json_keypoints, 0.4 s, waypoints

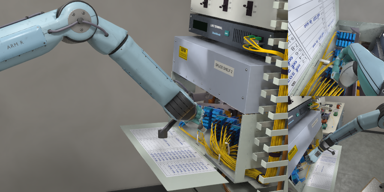R 730 617 994, 59 52 -62, -66 75 0, 0, tips 18 39 106, 20 51 107, 6 44 66, -10 42 59, -21 41 53. Camera 999 -625 1485, -35 89 -29, 92 38 5
{"arm": {"points": [659.0, 554.6, 1068.4, 736.6, 609.3, 994.4, 723.5, 624.4, 994.5], "thumb": [17.7, 39.2, 105.7], "index": [19.6, 51.2, 107.3], "middle": [6.4, 44.3, 66.5], "ring": [-9.9, 41.8, 59.1], "little": [-21.2, 40.7, 53.5]}}

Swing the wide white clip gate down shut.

{"arm": {"points": [664.8, 508.5, 1074.2, 742.1, 562.5, 999.3, 729.0, 577.6, 999.3], "thumb": [18.3, 41.1, 104.5], "index": [19.4, 49.3, 106.1], "middle": [6.4, 44.1, 67.7], "ring": [-10.1, 41.9, 59.1], "little": [-21.3, 40.6, 54.4]}}
